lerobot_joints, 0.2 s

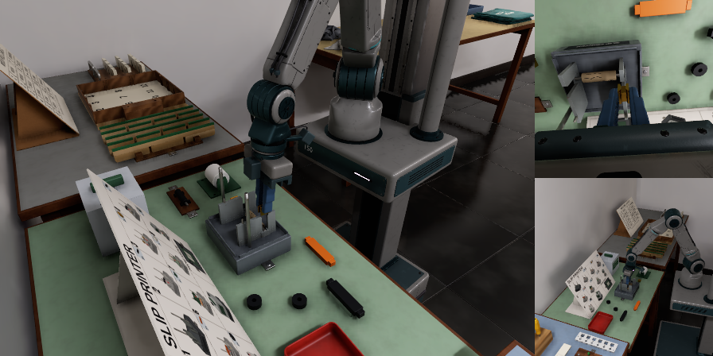R joints -32 24 -18 123 10 29 13, 478 115 132, 10 -1 -99, 11 99 0, 14. Torso joints 495. Base. Camera 853 615 610, -51 -66 -55, -78 62 -2
{"j1.pos": -31.9, "j2.pos": 23.7, "j3.pos": -18.0, "j4.pos": 122.7, "j5.pos": 10.3, "j6.pos": 29.4, "j7.pos": 13.5, "grip.pos": 12, "t1.pos": 494.8, "forward.pos": 0.0, "left.pos": 0.0, "turn_left.pos": 0.0}

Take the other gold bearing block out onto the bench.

{"j1.pos": -35.3, "j2.pos": 21.8, "j3.pos": -19.1, "j4.pos": 121.0, "j5.pos": 8.6, "j6.pos": 33.2, "j7.pos": 17.4, "grip.pos": 0, "t1.pos": 494.6, "forward.pos": 0.0, "left.pos": 0.0, "turn_left.pos": 0.0}
